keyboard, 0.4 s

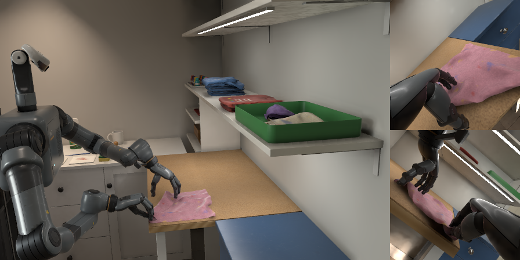R -198 604 1250, 60 79 12, 78 -61 14, 0, tips 15 43 123, 24 50 125, 6 48 124, -13 48 121. L -153 596 1428, -5 100 1, -100 -5 3, 80, tips 16 1 124, 28 -95 125, 6 -95 125, -17 -95 121. Base. Camera 1463, -1 22 98, 100 4 0

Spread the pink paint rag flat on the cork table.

L> f3 x1
